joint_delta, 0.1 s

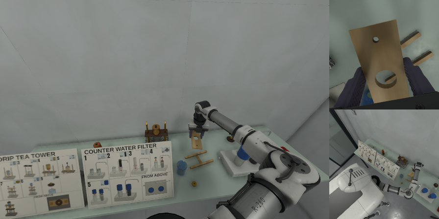R joints 67 94 -93 94 -86 87 32, 748 -187 157, -1 0 -100, -9 -100 0, 57. Torso joints 674. Base. Camera 258 2 704, 82 2 -57, 2 -100 0

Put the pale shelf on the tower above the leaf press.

R452525518487527517666490 B500500500
